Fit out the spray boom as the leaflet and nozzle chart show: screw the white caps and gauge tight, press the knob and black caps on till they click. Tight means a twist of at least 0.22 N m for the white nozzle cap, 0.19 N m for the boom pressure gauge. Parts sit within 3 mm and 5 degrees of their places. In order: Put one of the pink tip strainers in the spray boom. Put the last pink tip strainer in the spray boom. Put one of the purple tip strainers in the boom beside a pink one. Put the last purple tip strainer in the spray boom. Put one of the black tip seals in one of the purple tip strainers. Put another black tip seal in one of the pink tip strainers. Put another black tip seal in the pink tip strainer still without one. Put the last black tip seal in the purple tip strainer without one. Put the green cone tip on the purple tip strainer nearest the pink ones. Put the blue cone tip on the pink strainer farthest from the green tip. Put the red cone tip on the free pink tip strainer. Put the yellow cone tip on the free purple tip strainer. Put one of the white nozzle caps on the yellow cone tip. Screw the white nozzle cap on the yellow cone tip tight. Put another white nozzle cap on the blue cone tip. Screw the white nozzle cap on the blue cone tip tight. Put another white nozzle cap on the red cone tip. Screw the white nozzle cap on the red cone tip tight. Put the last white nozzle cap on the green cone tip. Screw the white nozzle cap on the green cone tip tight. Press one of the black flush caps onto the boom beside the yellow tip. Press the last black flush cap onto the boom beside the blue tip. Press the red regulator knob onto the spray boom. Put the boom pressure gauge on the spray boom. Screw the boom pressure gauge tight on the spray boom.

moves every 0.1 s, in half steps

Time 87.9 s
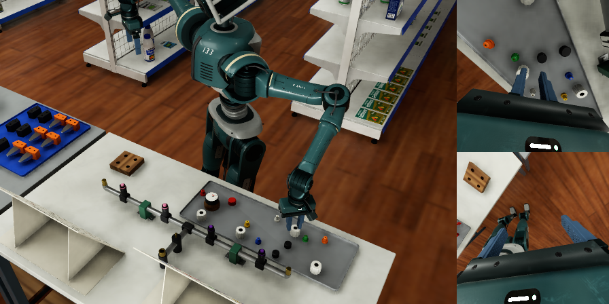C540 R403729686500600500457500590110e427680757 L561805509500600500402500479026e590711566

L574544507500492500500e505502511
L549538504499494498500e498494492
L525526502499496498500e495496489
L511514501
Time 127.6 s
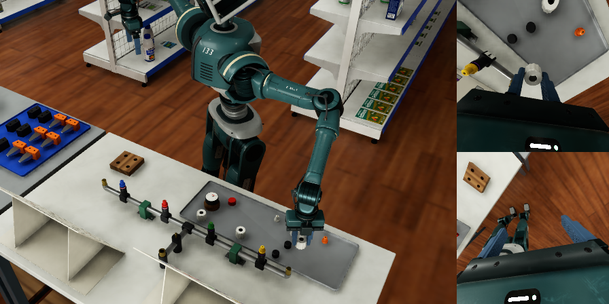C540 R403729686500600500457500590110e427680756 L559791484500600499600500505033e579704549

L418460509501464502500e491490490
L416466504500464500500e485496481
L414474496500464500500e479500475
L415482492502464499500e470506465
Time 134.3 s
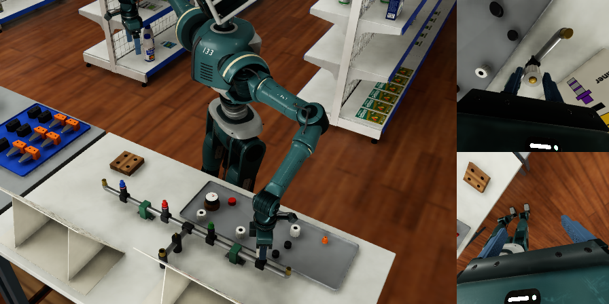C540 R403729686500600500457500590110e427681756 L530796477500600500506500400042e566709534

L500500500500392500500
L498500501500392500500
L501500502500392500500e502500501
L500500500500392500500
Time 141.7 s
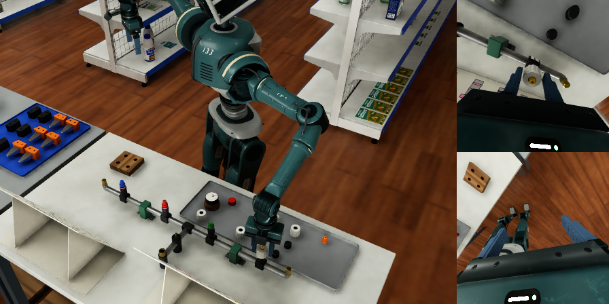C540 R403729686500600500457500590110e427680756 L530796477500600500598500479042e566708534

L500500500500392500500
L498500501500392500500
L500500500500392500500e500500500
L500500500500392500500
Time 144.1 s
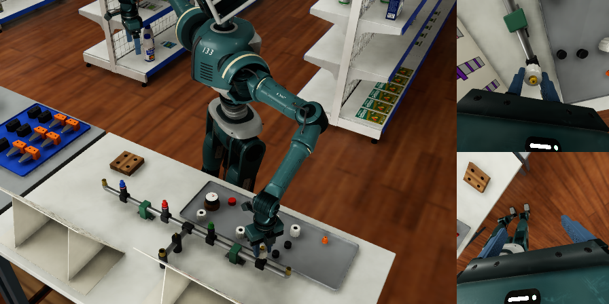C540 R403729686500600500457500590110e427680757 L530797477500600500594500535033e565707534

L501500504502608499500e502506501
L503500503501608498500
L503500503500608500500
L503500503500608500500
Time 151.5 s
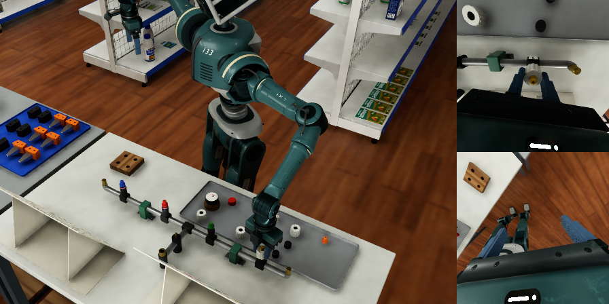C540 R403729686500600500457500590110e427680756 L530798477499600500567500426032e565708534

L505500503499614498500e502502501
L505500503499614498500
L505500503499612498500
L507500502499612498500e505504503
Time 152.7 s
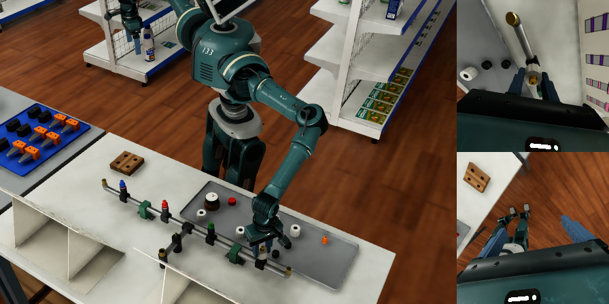C540 R403729686500600500457500590110e427680756 L530798478500600500409500459032e566709534

L504500499500530500500
L503500497500520500500
hold
hold
L500500500500500500500
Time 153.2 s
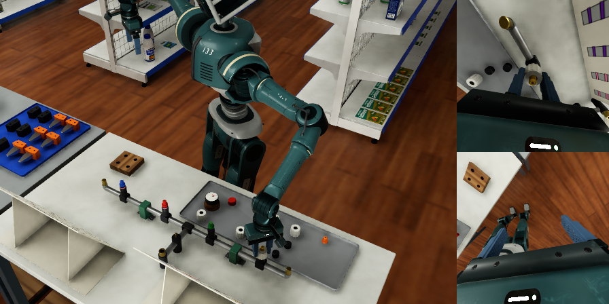C540 R403729686500600500457500590110e427680757 L530798478500600500405500469032e566709534

hold
hold
hold
L500500500500500500514
L500500500500500500510
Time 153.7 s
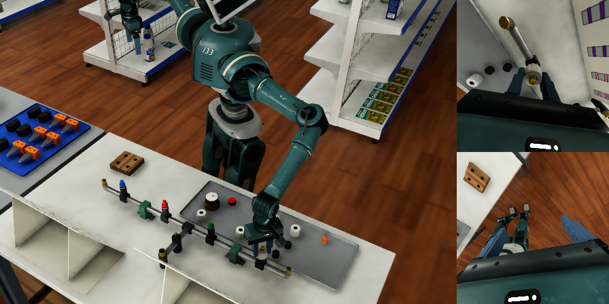C540 R403729686500600500457500590110e427680756 L530798478500600500405500469038e566709534

hold
hold
hold
L501490498500502500500
L503476497
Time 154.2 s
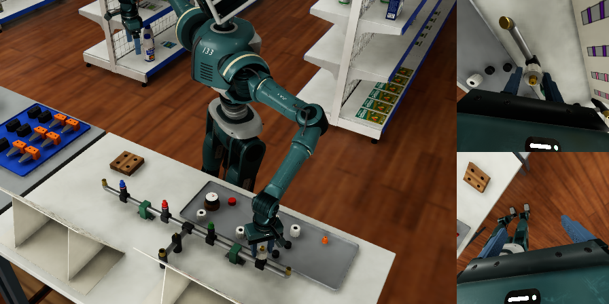C540 R403729686500600500457500590110e427680756 L530798478500600500405500469042e566709534

L504456499500498500500
L503440503500494500504
L512442515500482500500
L522458529500470500500
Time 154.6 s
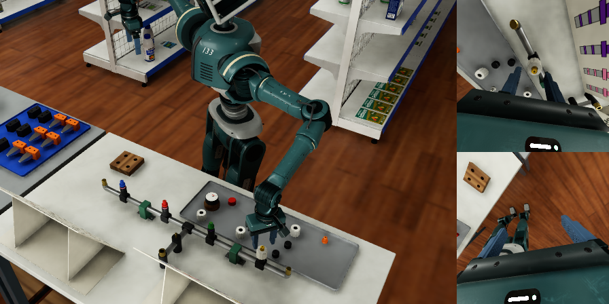C540 R403729686500600500457500590110e427680756 L531786479500600500407500464046e570707538

L537482546500466500500e543486544
L548502558500464500500e547486554
L552518565500464500500e543484555
L552526565500464500500e536486550
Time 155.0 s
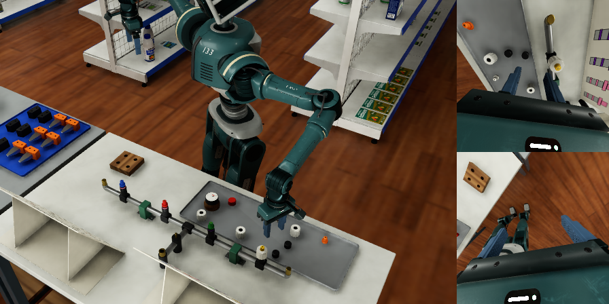C540 R403729686500600500457500590110e427680756 L541785490500600500419500441046e579704548

L549532561500464500500e535488553
L549536559500464500500e529494548
L549542559500464500500
L546544558500464500500
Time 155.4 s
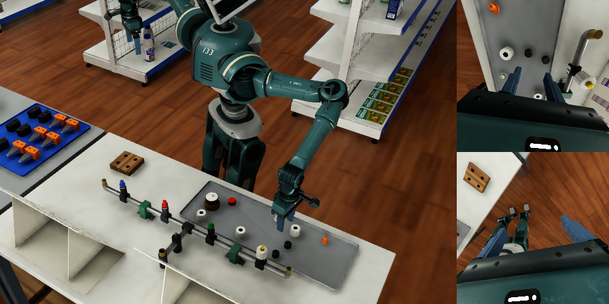C540 R403729686500600500457500590110e427680756 L551793504500600499438499421046e586702559

L546548556502464499500
L542550551500464500500e514506529
L536552542500464500500e512512524
L527548532500466500500e507516513
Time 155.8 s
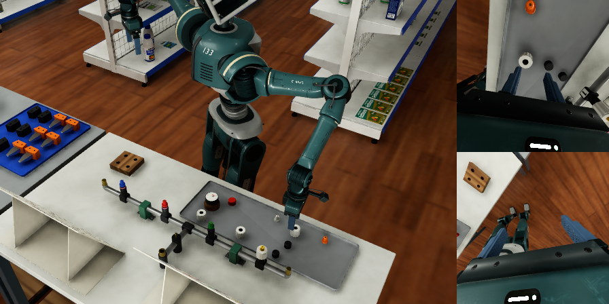C540 R403729686500600500457500590110e427681756 L559803514500600500459500409046e589702565

L518538520500470500500
L506524509500478500500
L502510501500488500500
L500504500
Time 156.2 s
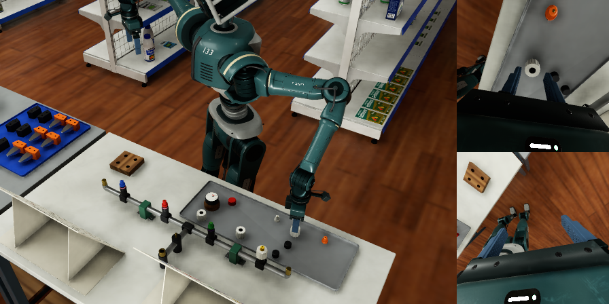C540 R403729686500600500457500590110e427681756 L562810517500600500478500402046e589704565

hold
hold
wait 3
L500508500
L501518502
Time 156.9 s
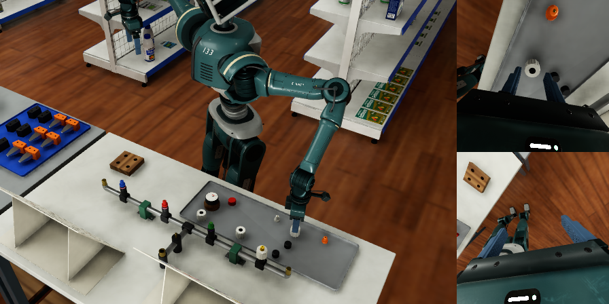C540 R403729686500600500457500590110e427681756 L562811517500600500478500402046e589705565

L501530502
L500534500
L500528500
L500518500
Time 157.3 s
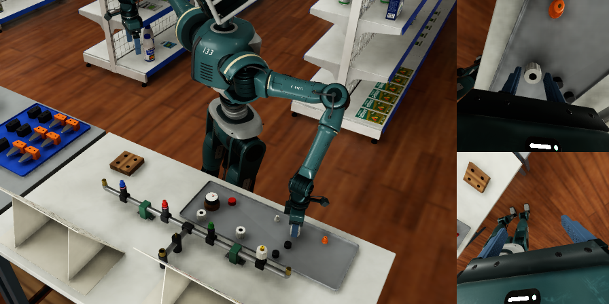C540 R403729686500600500457500590110e427681756 L562817517500600500478500402046e588708562

L500508500
hold
L500500500
L500500500500500500475
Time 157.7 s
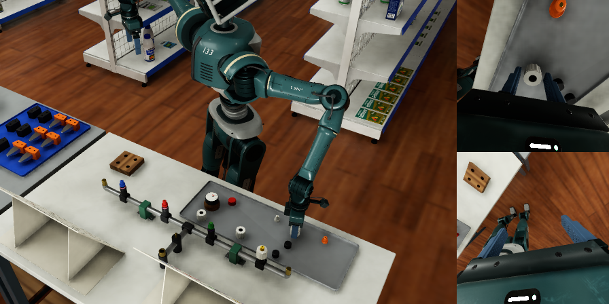C540 R403729686500600500457500590110e427681756 L562818517500600500478500402046e588708561

Le504504507
hold
hold
hold
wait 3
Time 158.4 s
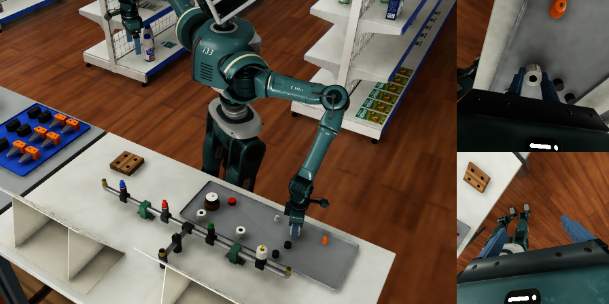C540 R403729686500600500457500590110e427680756 L562818517500600500478500402032e588709562

L498490501500494500500
L492476502500486500500
L473462507500476500500
L452456513500466500500
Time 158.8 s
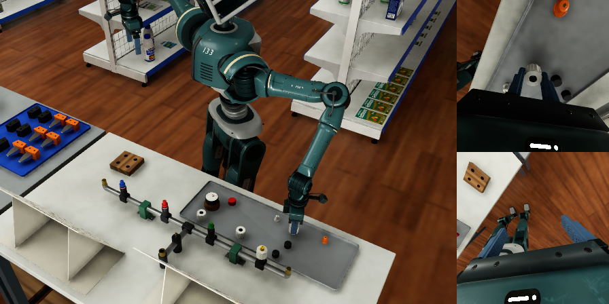C540 R403729686500600500457500590110e427680756 L560814518500600500488500401032e589706563

L426456518500462500500e497488497
L409460522500462500500e495496489
L401466524500462500500e490508478
L401468524502460501500e483514467
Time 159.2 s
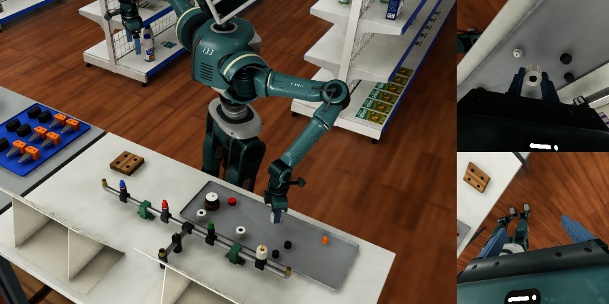C540 R403729686500600500457500590110e427680756 L542805522501600499516499401032e587705561

L400472522502460501500e481520461
L399474525500460500500
L399476525500460500500
L399476525500460500500
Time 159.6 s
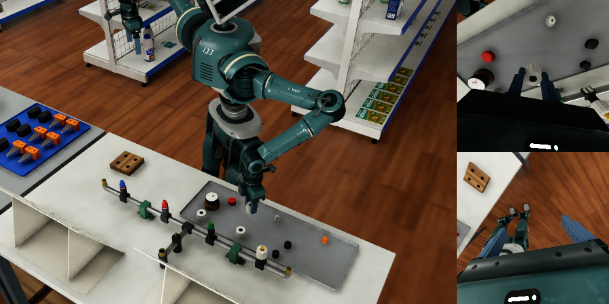C540 R403729686500600500457500590110e427680756 L520799527501600500544500410032e582709551

L399478525501460502500e447524433
L397478525501460502500e439524433
L397478525500460500500e425520429
L399480525500462500500
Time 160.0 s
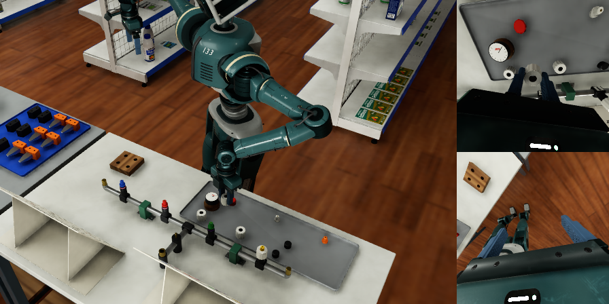C540 R403729686500600500457500590110e427680756 L498794532500600500568500427032e568714536

L397482525500460500500
L397482525501460502500
L397482525501460502500
L399482525502462499500
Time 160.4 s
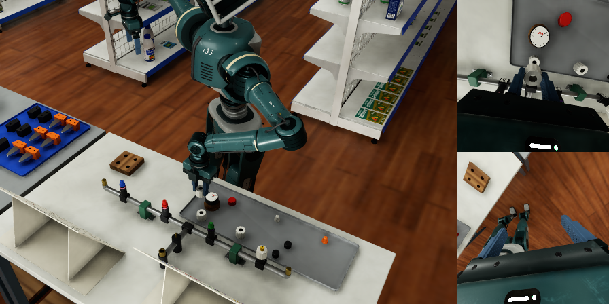C540 R403729686500600500457500590110e427680756 L476790537500600500586500449032e546713523

L399484525500462500500
L397484525500460500500
L397484525501460502500e387490487
L399486525501460502500e392490498
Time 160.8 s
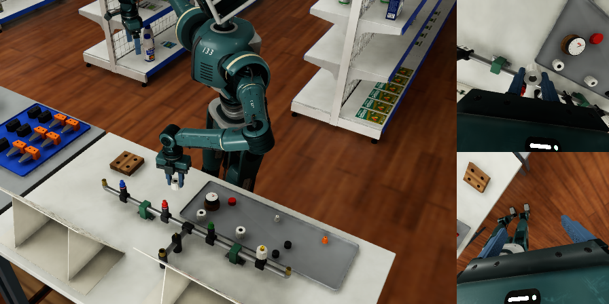C540 R403729686500600500457500590110e427680756 L457787542501600500596499472032e521712518

L399486525500462500500e392490506
L397486525500462500500
L397486523500462500500
L397490523501460502500
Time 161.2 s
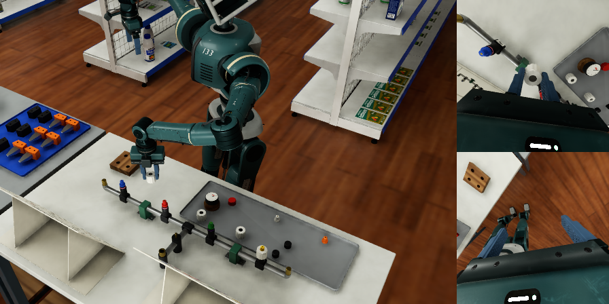C540 R403729686500600500457500590110e427681756 L432783548501600500600499505032e498710520

L399492525501460502500
L403494524500462500500
L414496521498462501500
L432502518499464502500
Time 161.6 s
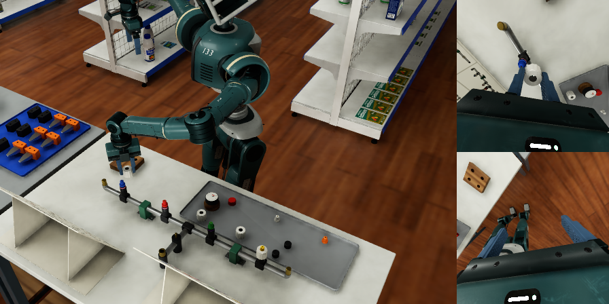C540 R403729686500600500457500590110e427681756 L411782552501600500594499533032e479711528

L457504509499470502500
L476506504500478500500
L490504501500488500500
hold
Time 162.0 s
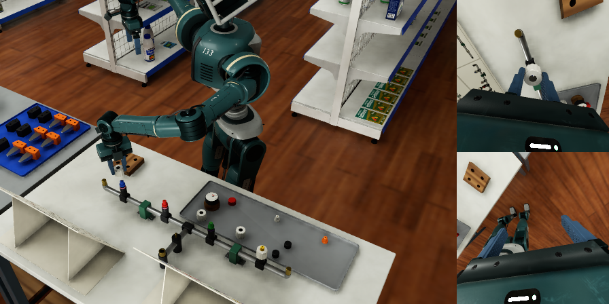C540 R403729686500600500457500590110e427681756 L404783554500600500587500549032e474712531

hold
hold
hold
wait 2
L506504490
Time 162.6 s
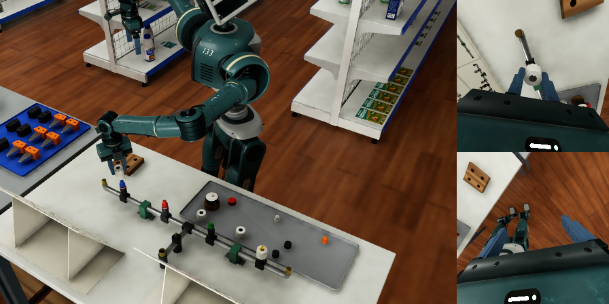C540 R403729686500600500457500590110e427681756 L405783554500600500587500549032e474712531

L511508478
L512516476
L511520478
L505526488
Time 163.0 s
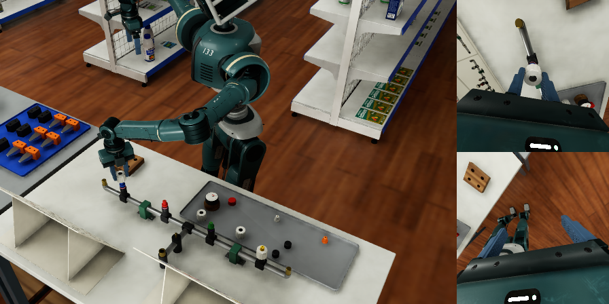C540 R403729686500600500457500590110e427681756 L407786549500600500587500549032e476714529

L501528496
L500530500
L500530500
L500528500e499506502
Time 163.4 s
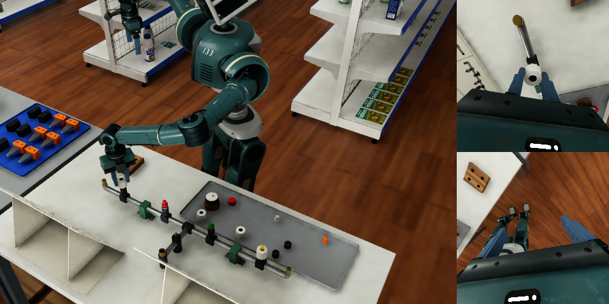C540 R403729686500600500457500590110e427681756 L407792549500600500587500549032e476717530

L500522500
L501512502
hold
hold
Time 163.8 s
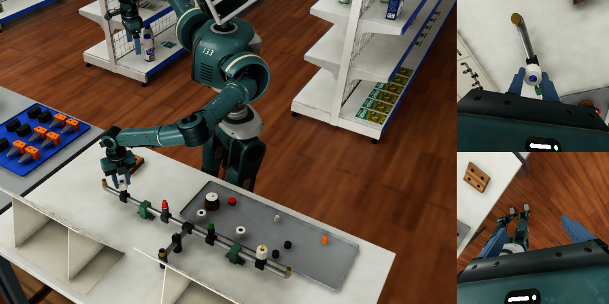C540 R403729686500600500457500590110e427681756 L407795549500600499587500549032e476717530

hold
hold
L498502501502544499500
L498502501501590502500
L498502501501610502500
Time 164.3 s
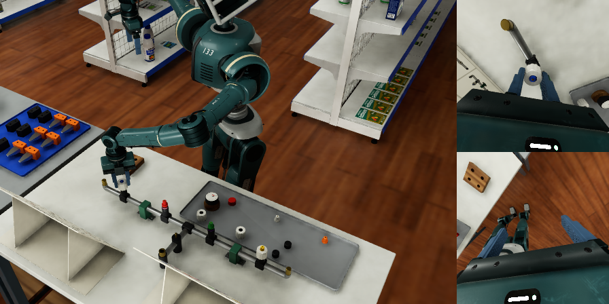C540 R403729686500600500457500590110e427681756 L407795549500600499598500519032e476717530

L499502502502612501500
L501502502502612501500
L501502502501610502500e498496501
L501502502502610501500
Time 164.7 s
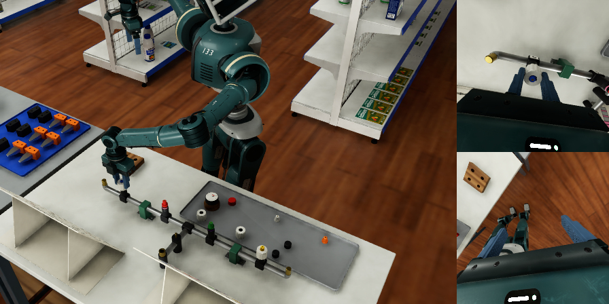C540 R403729686500600500457500590110e427680756 L407795549500600499581499441032e476717530

L501502502502610501500
L501502502502610501500
L501502502502612501500
L500502500502612501500
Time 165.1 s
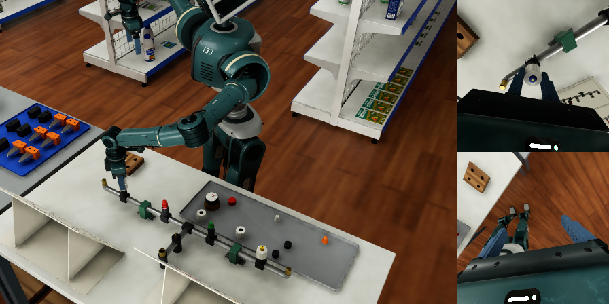C540 R403729686500600500457500590110e427680757 L407795549500600499523499403032e476718530

L500502500502610501500
L500502500502610501500
L500502500502610499500
L500502500502610499500e498496501
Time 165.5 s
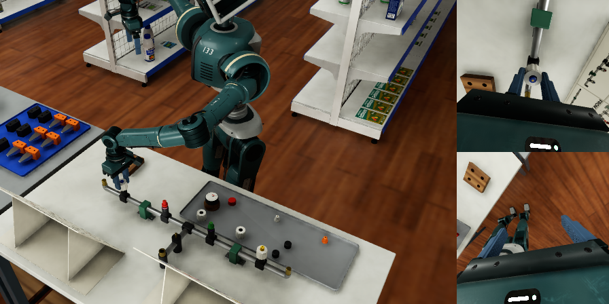C540 R403729686500600500457500590110e427680757 L407795549500600499436499423032e476718530

L500502500502610501500
L500502500502610499500
L500502500502612499500
L500502500502612499500
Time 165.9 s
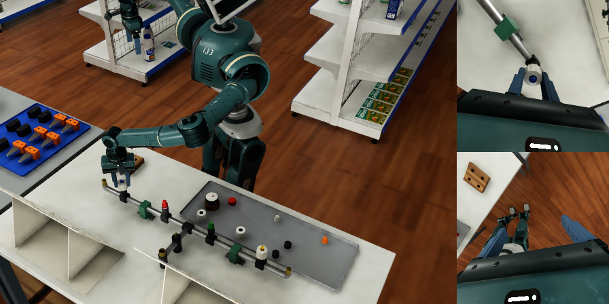C540 R403729686500600500457500590110e427681756 L407795549500600499400500494032e476718530

L500502500500612500500
L500502500500612500500
L500502500500610500500
L500502500500610500500e500496500
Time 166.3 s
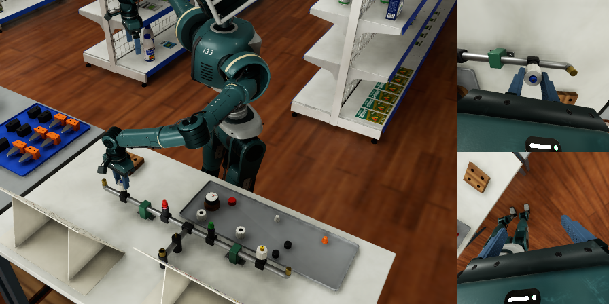C540 R403729686500600500457500590110e427681756 L407795549500600499427500569032e476719530

L498502501500612500500
L498502501500610500500
L498502501502604501500
L498502501502566501500
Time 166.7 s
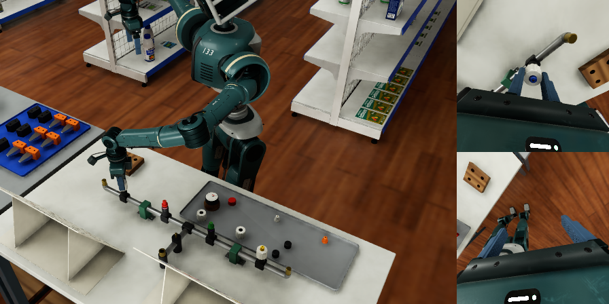C540 R403729686500600500457500590110e427681756 L407795549500600500499500600032e476718530

L498502501502524499515
L498502501502504499510
hold
hold
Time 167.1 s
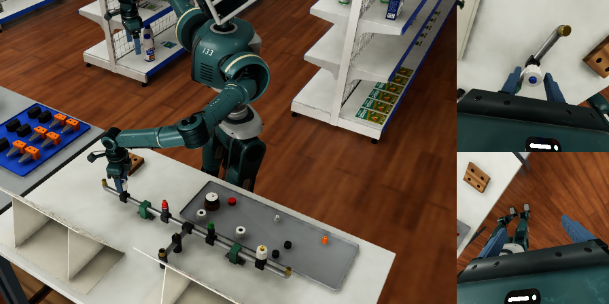C540 R403729686500600500457500590110e427681756 L407796549500600500510500599047e475719530

hold
hold
hold
hold
L500500500500454500500
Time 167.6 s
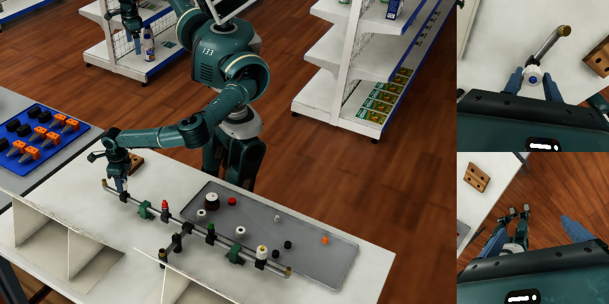C540 R403729686500600500457500590110e427681756 L407795549500600500510500600042e476719530

L500500500500410500500
L500500500500394500500e498494501
L500500500499394498500
L500500500499392498500
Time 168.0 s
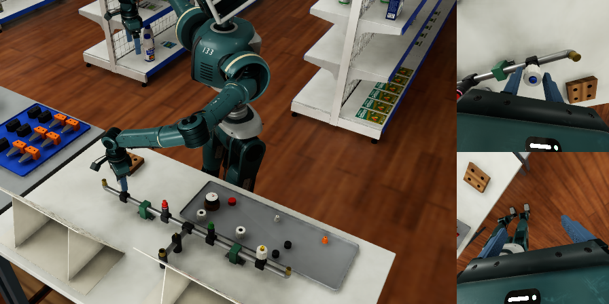C540 R403729686500600500457500590110e427680757 L407795549500600500442500581042e475718530

L501500502500392500500
L500500500500390500500
L502500499499392498500
L500500500499392498500
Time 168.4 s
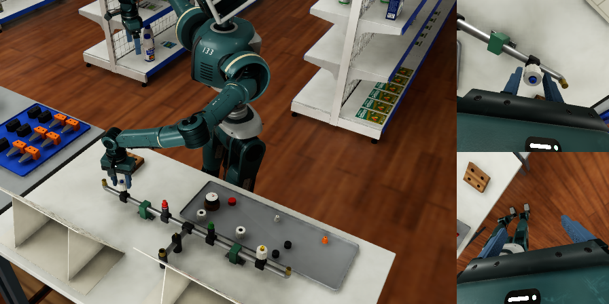C540 R403729686500600500457500590110e427680757 L407795549500600500401500514042e476719530

L500500500500392500500e496494501
L500500500500390500500
L500500500500392500500
L500500500500392500500
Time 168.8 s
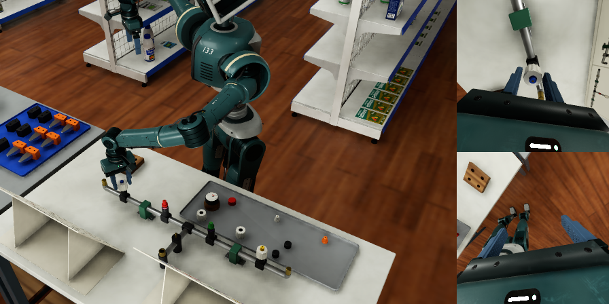C540 R403729686500600500457500590110e427680757 L407795549500600500421500439042e476718530

L500500500499392498500
L500500500499392498500
L500500500500392500500
L500500500500390500500e500496500
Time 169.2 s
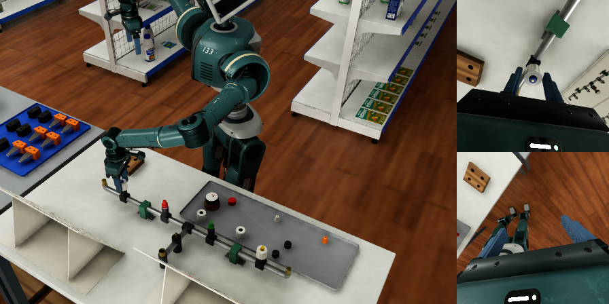C540 R403729686500600500457500590110e427680757 L407795549500600500488500401042e476718530

L500500500500390500500
L500500500499392498500
L500502500499392498500
L500500500500392500500
